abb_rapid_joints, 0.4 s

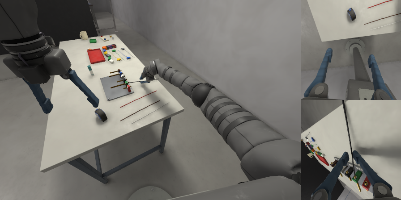R joints 72 11 -71 42 -129 54 -89, 840 -75 895, 58 30 -76, -76 -13 -64, 14. L joints 113 48 -80 123 -109 130 -148, 372 186 1165, 0 0 -100, 0 -100 0, 124. Camera 99 -14 1428, 69 -12 -72, -17 -99 0
T_ROB_R: MoveAbsJ [72.0,11.1,-70.6,42.1,-128.8,53.8,-89.0], vmax, fine, tool0;
T_ROB_R: g_MoveTo 14.2;
T_ROB_L: MoveAbsJ [112.7,48.5,-80.3,122.7,-109.2,129.9,-147.9], vmax, fine, tool0;
T_ROB_L: g_MoveTo 124.0;

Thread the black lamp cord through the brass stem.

T_ROB_R: MoveAbsJ [70.9,9.4,-68.8,38.1,-126.0,51.5,-92.0], vmax, fine, tool0;
T_ROB_R: g_MoveTo 0.2;
